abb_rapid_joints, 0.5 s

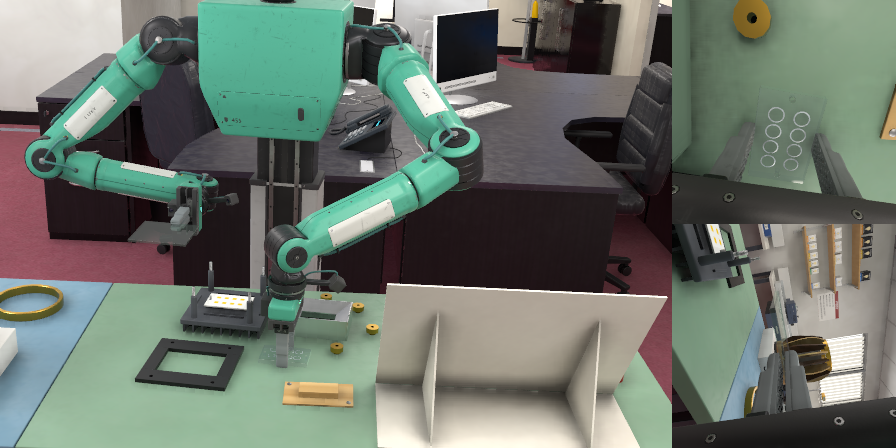R joints 11 47 -98 130 -85 -95 8, 301 -170 125, 100 0 0, 0 1 100, 4. L joints 70 27 -99 81 -105 70 -32, 613 131 12, -1 -1 -100, 100 1 -1, 55. Torso joints 781. Base. Camera 2004 375 805, -93 -11 -35, -13 99 4
T_ROB_R: MoveAbsJ [10.8,47.5,-98.5,129.6,-84.8,-94.9,8.3], vmax, fine, tool0;
T_ROB_R: g_MoveTo 4.0;
T_ROB_L: MoveAbsJ [69.9,27.3,-98.6,81.1,-105.3,69.9,-31.7], vmax, fine, tool0;
T_ROB_L: g_MoveTo 54.9;
Set_torso [781.2];
Set_base [0.0,0.0,0.0];

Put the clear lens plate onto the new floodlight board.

T_ROB_R: MoveAbsJ [10.8,47.5,-98.5,129.6,-84.9,-94.9,8.3], vmax, fine, tool0;
T_ROB_R: g_MoveTo 0.4;
T_ROB_L: MoveAbsJ [71.8,28.3,-97.8,84.0,-104.4,72.2,-30.5], vmax, fine, tool0;
T_ROB_L: g_MoveTo 44.8;
Set_base [-0.1,0.1,0.0];
